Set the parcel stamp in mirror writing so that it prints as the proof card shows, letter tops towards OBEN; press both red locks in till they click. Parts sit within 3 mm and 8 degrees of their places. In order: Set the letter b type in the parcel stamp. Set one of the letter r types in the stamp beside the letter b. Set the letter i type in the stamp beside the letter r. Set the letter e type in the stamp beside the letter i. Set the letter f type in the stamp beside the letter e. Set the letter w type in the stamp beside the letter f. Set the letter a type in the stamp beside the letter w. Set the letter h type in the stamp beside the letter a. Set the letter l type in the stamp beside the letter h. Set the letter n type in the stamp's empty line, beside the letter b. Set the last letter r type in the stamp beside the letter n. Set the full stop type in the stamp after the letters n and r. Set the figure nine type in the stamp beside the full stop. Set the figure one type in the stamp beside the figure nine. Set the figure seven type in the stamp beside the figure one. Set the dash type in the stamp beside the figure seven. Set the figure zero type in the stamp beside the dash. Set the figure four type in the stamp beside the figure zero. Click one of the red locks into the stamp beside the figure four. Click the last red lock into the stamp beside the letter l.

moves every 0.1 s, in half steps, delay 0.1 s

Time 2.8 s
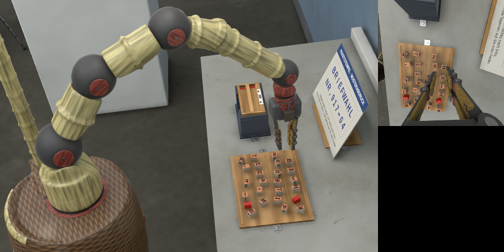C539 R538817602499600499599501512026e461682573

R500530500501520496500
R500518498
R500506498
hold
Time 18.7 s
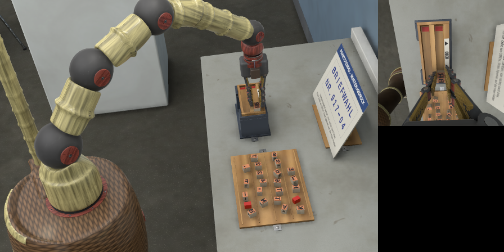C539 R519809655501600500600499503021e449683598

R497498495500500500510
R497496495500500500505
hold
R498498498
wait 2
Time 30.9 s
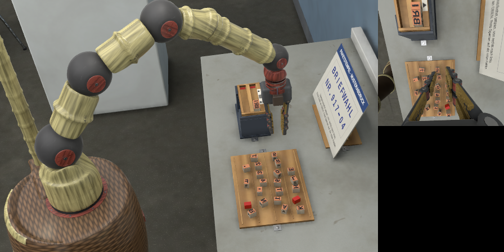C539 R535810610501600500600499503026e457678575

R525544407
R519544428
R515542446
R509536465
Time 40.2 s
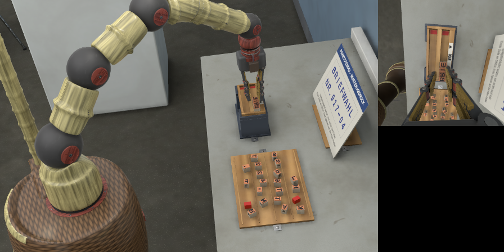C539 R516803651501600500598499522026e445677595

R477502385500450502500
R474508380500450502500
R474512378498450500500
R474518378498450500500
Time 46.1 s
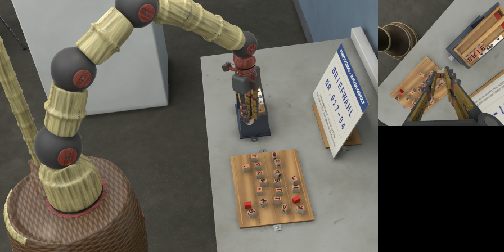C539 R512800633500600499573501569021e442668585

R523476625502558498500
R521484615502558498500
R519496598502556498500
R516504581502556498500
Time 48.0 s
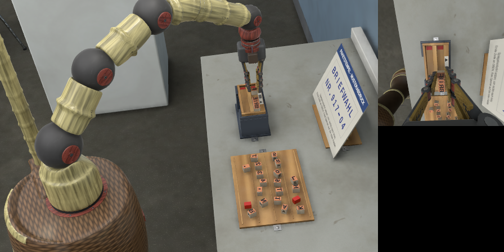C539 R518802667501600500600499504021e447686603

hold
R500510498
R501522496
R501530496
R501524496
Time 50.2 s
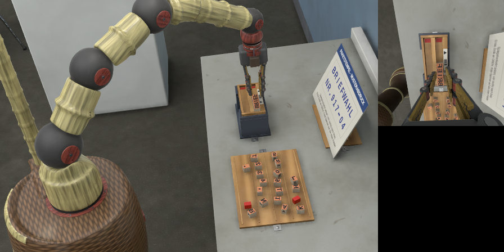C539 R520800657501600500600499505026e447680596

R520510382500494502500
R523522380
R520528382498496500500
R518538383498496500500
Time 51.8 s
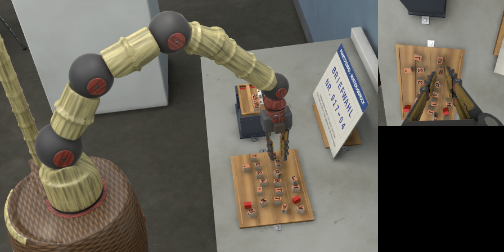C539 R531825602500600500599500515026e460683573

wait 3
R498498500
hold
Re511502508
R498496500
hold
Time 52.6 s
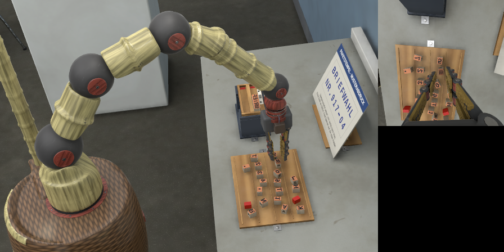C539 R531825602501600500599499515026e460683574

hold
R498508498
R498518498
R498524498
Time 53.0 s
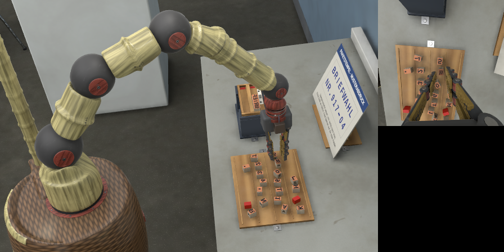C539 R531827602500600500599499515026e461684574

R500520498
R498512498
R498504498
hold
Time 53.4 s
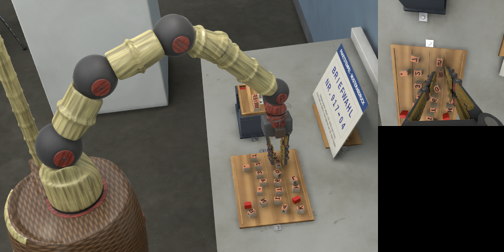C539 R531831602500600500599500515026e462687575

hold
R498498498500500500484
hold
hold
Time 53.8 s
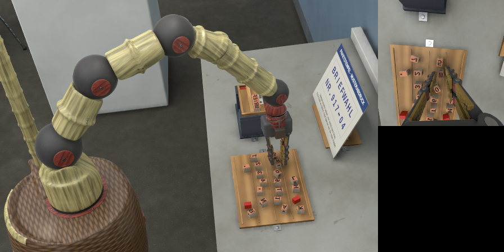C539 R531831602500600500599500515026e462687575

hold
hold
hold
hold
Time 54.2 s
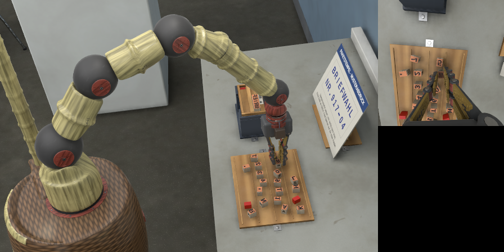C539 R531831602500600500599500515016e462687575

hold
R498496500500500498493
hold
R498492498
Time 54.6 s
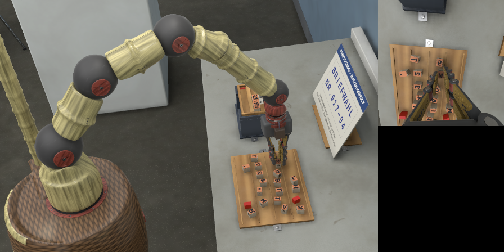C539 R531831603501600500599499515015e462686575

R498486498
R503480496
R509480496
R520484494
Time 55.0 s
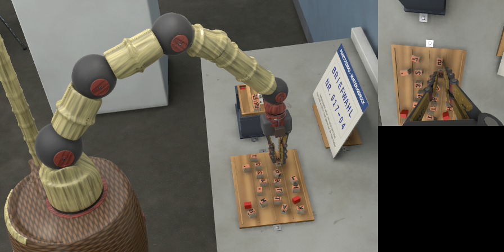C539 R532828602501600500599499515015e461685574

R533492490
R539498490
R532504492
R520508494
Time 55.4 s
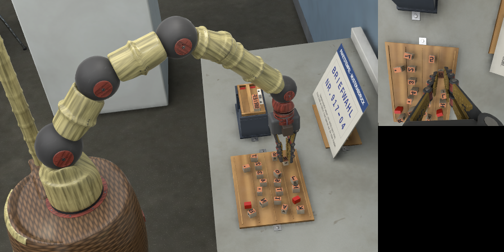C539 R539828601501600500599499515015e465688573

R505512497
R500508498
R496506499
R498502500
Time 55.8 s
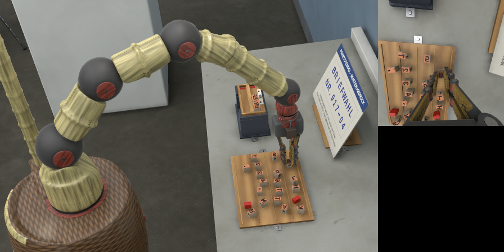C539 R540831601501600500599499515015e466690573

hold
hold
R498498498
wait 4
R498500498
hold
hold
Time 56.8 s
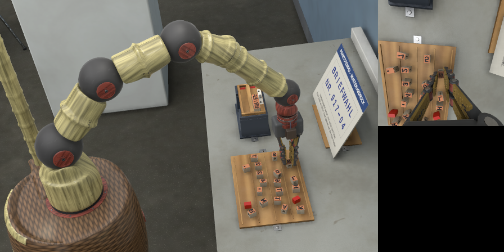C539 R540831601501600500599499515015e466691573

R498500498500502500511
hold
R496500497500500500500
hold
hold
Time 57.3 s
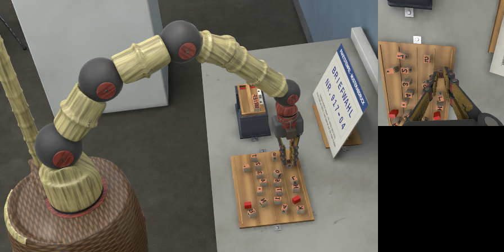C539 R540832601501600500599499515021e466691573

hold
R498486498
R498474498
R500468498500488500500
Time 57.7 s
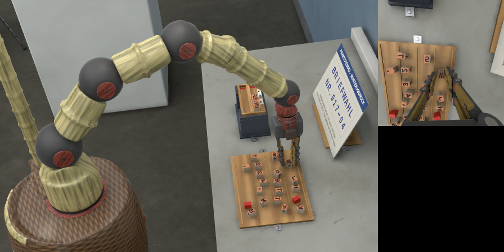C539 R540831601501600500599499515026e465690573

R500474498500468500500
R500482498500444500500
R500486498500420500500
R500488498500402502500
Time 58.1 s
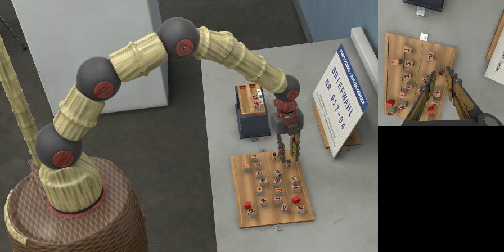C539 R540826601501600500591499541026e464687573

R500492500500392502500
R498496500500390500500
R498498498500394500500
R498496498500406500500
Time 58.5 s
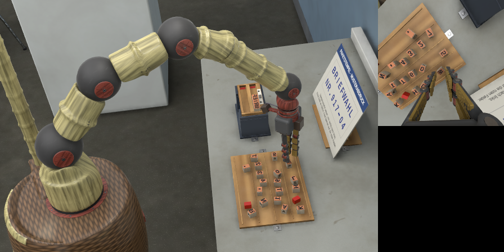C539 R540825601501600500539500592026e464687573

R498496498500422500500
R498496500500442498500
R498498498500466500500
R498496498500484500500
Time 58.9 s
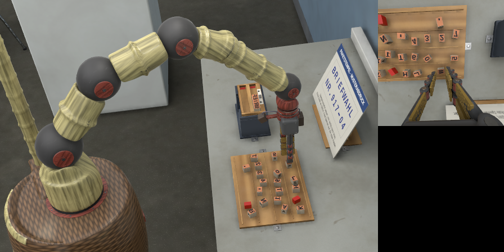C539 R540825601501600500489500599026e464687573

hold
hold
hold
R498508500
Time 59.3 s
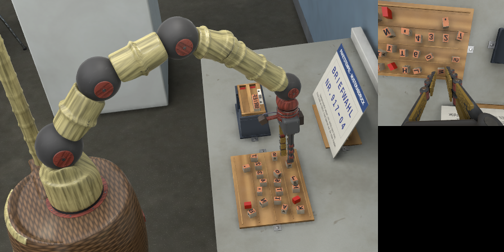C539 R540825601501600500485500599026e464687573

R498518500
R498524500
R500518498
R498510498
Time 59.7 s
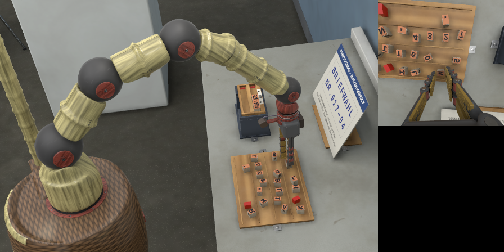C539 R540830601501600500485500599026e466690573

R498506498
hold
hold
hold
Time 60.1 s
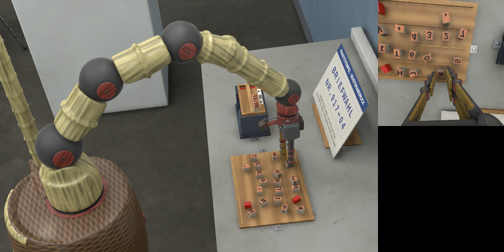C539 R540831601501600500485500599026e466691573

R498496498500500500489
hold
hold
hold
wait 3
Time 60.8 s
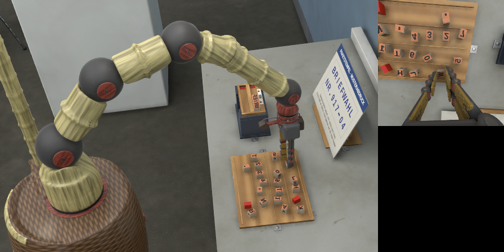C539 R540831601501600500485500599022e466691573

R498496500500500500491
R498494500
R498484498
R498468498
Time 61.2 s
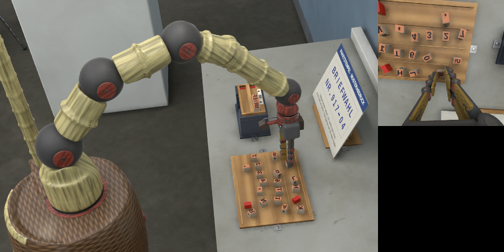C539 R540830601501600500486500599021e466691573

R497450504
R493436513500498500500
R489426534500488500500
R482422556500474500500
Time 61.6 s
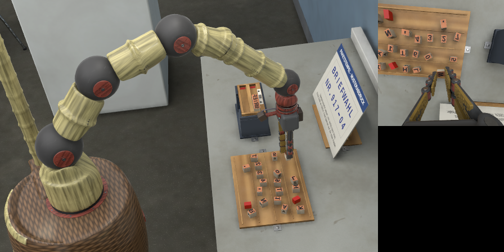C539 R539819604501600500482500598021e462684574

R476424579500458500500
R470430594500448500500
R466438603500442502500
R466444607500442502500
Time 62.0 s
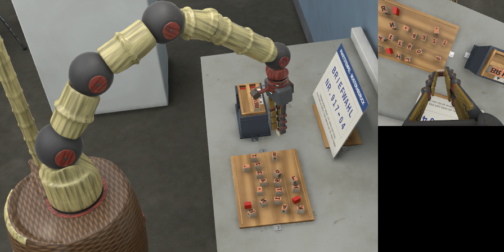C539 R533805622501600499451501587021e455678581

R465452609502442502500
R465460611502442500500
R466468614502442500500
R462476613502444500500
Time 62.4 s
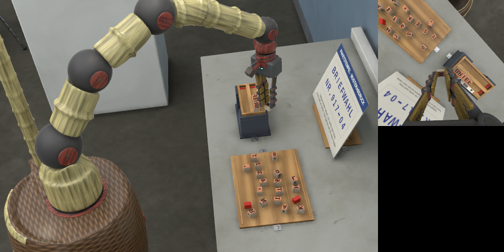C539 R526797645501600499420501560021e450678592

R466486605502444500500
R470494596502442500500
R474508576502442500500
R479516561502444500500
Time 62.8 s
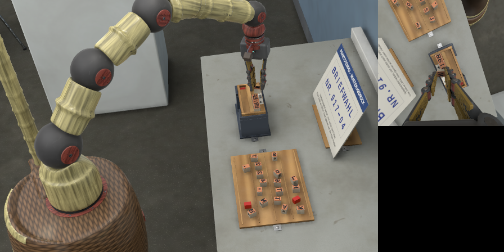C539 R520796666501600499403501523021e447684602

R486524538502452498500
R492522521502464498500
R497516505502480498500
R498508500
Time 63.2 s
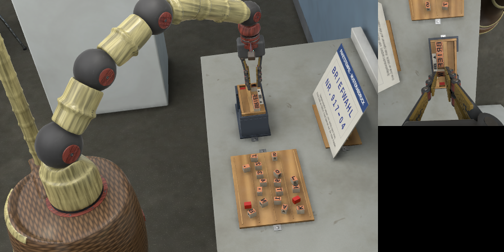C539 R518801672501600500400501497021e447688606

hold
R498500498
hold
hold
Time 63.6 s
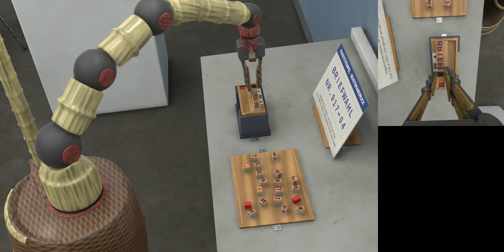C539 R518802672501600500400501497021e447688606

hold
hold
hold
R499494496
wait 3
R497508495
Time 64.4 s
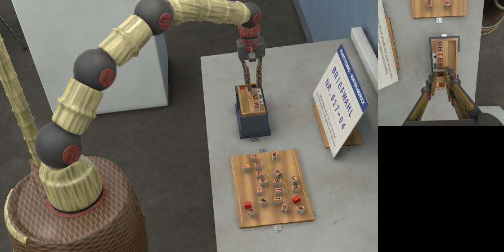C539 R518802672501600500400501497021e447688606

R497520493
R497528493
R499524496
R499516496500500500500
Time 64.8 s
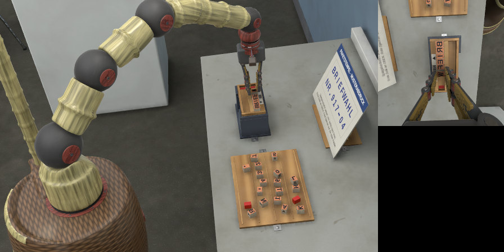C539 R518807671501600500400501497021e448691606

R499508496
R499500496
hold
hold
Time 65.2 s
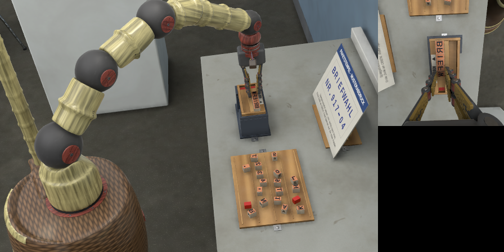C539 R518809671501600500400501497021e449691607

R499500496500500500510
R499500496500500500505
hold
hold
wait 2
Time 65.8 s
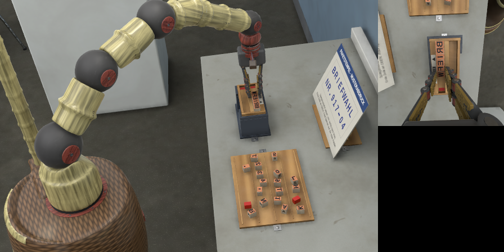C539 R518809671501600500400501497026e449692607

R499486496
R497474495
R500464480500496500500
R503466456500490500500
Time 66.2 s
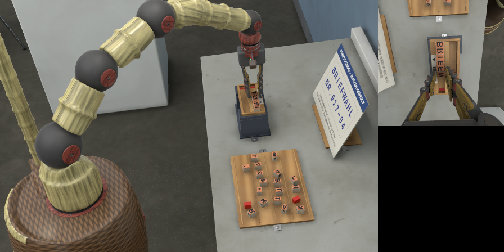C539 R518807671501600500400501496026e448689605

R506476424500482500500
R508484402500474500500
R510490384500468502500
R510494371500466502500
